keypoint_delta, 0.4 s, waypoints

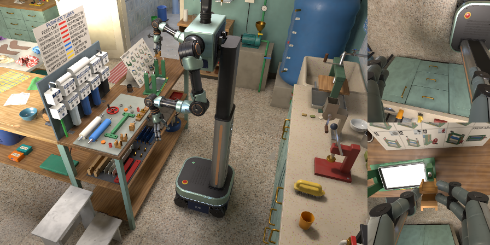R -231 1024 2249, -7 100 2, 31 1 95, 22, tips 0 -20 146, 12 20 146, -12 18 146. L -142 1216 1422, 29 92 -28, 37 16 92, 126, tips 0 75 145, 12 -74 147, -12 -74 147. Base. Camera 1293, -1 62 78, 100 1 0

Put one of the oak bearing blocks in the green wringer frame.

R508602503507500510494500483t500508497i500493498m500494498 L500500500500500500500500500 B500500500
